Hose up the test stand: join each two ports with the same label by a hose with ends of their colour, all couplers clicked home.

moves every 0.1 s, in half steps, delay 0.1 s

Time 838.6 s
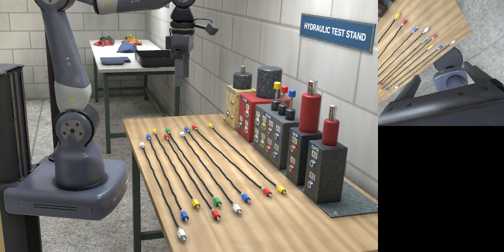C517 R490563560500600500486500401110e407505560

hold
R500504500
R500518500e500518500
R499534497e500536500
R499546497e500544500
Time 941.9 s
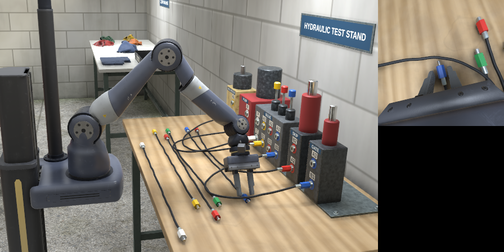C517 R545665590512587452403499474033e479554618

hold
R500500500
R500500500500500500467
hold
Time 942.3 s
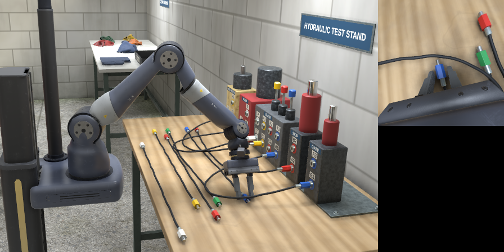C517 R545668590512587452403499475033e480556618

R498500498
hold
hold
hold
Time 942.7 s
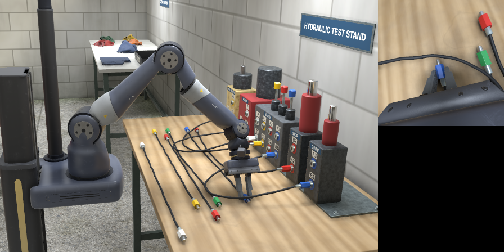C517 R545668590512587452403499475020e480556618

R498494500500500498500
R498486500
R500472498500494498500
R500460498500486500500
R500452498500478500500
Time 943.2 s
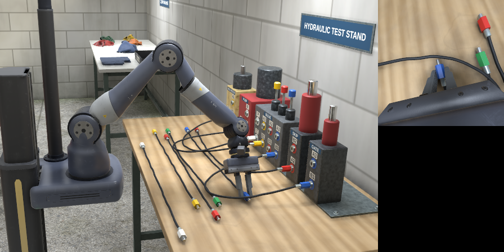C517 R545665590514587452404500473020e479554618

R502450498500470500500
R502452496500466500500
R505454494500466500500
R505454494500466500500
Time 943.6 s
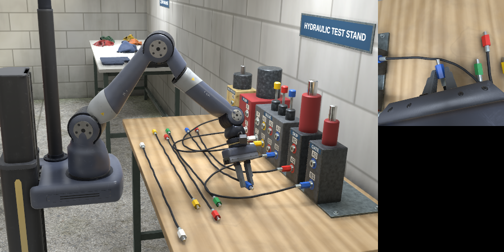C517 R546655589524587456412500453020e471546617

R505452494500464498500
R505454492500466498500
R505454492500466500500
R505456490500466500500
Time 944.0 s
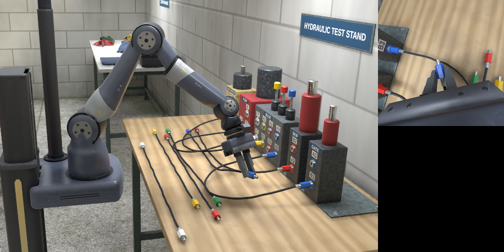C517 R547645588535586464427501431020e463540614

R507456487500464500500
R514458485500464500500
R522464484500464500500
R531480487498464500500
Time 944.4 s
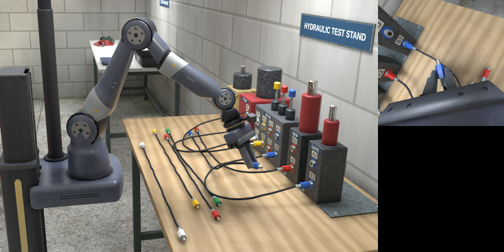C517 R549636586543587475448501415020e456536611

R541494494498464500500
R544504501500466500500
R544506505500464500500
R541506510500464500500
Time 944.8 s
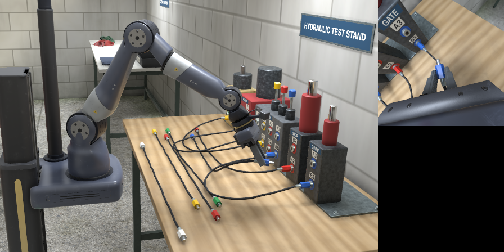C517 R558634585548587487473501404020e460539607

R543506513500464500500
R541506512500464500500
R541504512500464500500
R541502514500466498500
